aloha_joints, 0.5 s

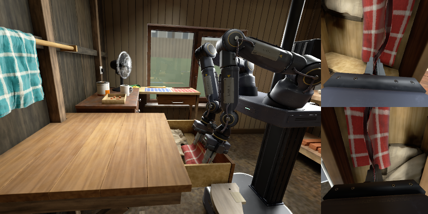R joints -20 84 9 96 -109 37 38, 437 39 731, 34 -2 -94, 94 -3 34, 3. L joints -19 79 -36 109 -31 -25 -50, 454 207 732, 33 -1 -94, -94 3 -34, 8. Torso joints 594. Base. Camera 761 750 1156, -15 -95 -28, -99 15 4
[-0.330, 1.377, -0.636, 1.911, -0.534, -0.438, -0.869, 0.07, -0.348, 1.469, 0.156, 1.673, -1.904, 0.643, 0.655, 0.02, 0.594, 0.000, 0.000, 0.000]

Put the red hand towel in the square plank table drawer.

[-0.336, 1.413, -0.644, 1.926, -0.505, -0.475, -0.878, 0.05, -0.347, 1.497, 0.159, 1.687, -1.947, 0.651, 0.710, 0.00, 0.594, 0.000, 0.000, 0.000]
